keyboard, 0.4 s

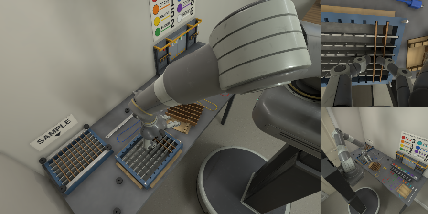R -68 708 390, 7 100 6, 66 -10 75, 13, tips 0 -22 176, 30 123 158, 0 15 176, -30 123 158. Base. Camera 1556, -6 77 64, 100 7 0

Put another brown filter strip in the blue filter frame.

> r3 x1 thumb 0 6 0 middle 0 -6 0
